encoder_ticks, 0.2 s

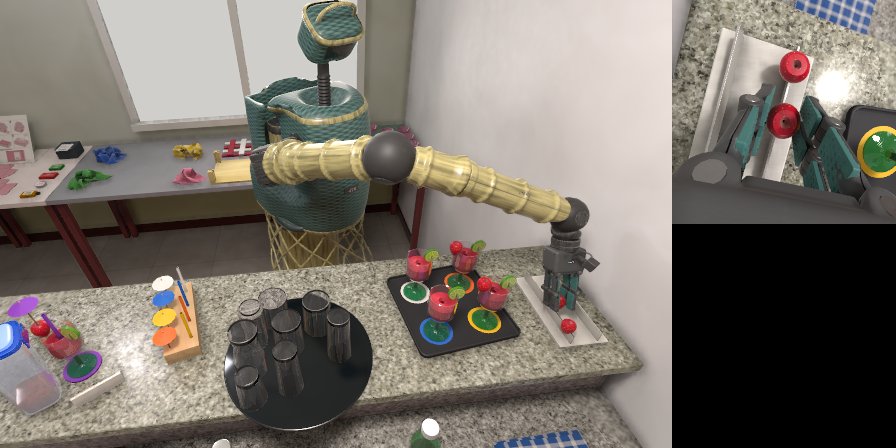R joints 115 -4 54 73 -76 -68 98, 876 172 1176, 34 -20 -92, -48 -88 1, 31. Torso joints 809. Base. Camera 1094 -667 1954, -66 44 -61, 57 82 -2
3362,2004,2664,2873,1183,1270,3162,31,809,0,0,2048

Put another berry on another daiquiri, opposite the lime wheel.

3391,2024,2683,2887,1195,1248,3143,29,809,0,0,2048
